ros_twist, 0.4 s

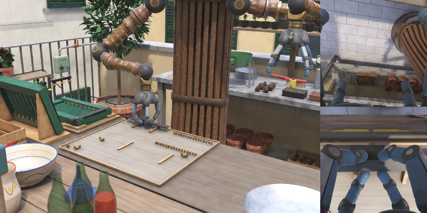R 384 -170 41, 0 0 -100, 86 52 0, 36, tips 0 -29 177, 27 -3 177, -3 27 177, -27 3 177. L 396 550 404, 0 0 -100, 63 -77 0, 195, tips 0 110 179, 110 0 179, 0 -110 179, -110 0 179. Base. Camera 2086 582 728, -89 -35 -31, -37 93 1

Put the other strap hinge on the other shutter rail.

right_twist: {linear: {x: -0.002, y: -0.193, z: 0.114}, angular: {x: 0.00, y: 0.00, z: 0.44}}
right_gripper: {position: 0.022}
right_thumb: {thumb_x: 0.000, thumb_y: 0.000, thumb_z: 0.000}
right_index: {index_x: 0.000, index_y: 0.003, index_z: 0.000}
right_middle: {middle_x: 0.003, middle_y: 0.001, middle_z: 0.000}
right_ring: {ring_x: 0.001, ring_y: -0.005, ring_z: 0.002}
left_twist: {linear: {x: 0.000, y: 0.000, z: 0.000}, angular: {x: 0.00, y: 0.00, z: 0.00}}
left_gripper: {position: 0.195}
left_thumb: {thumb_x: 0.000, thumb_y: 0.000, thumb_z: 0.000}
left_index: {index_x: 0.000, index_y: 0.000, index_z: 0.000}
left_middle: {middle_x: 0.000, middle_y: 0.000, middle_z: 0.000}
left_ring: {ring_x: 0.000, ring_y: 0.000, ring_z: 0.000}
cmd_vel: {linear: {x: 0.000, y: 0.000}, angular: {z: 0.000}}
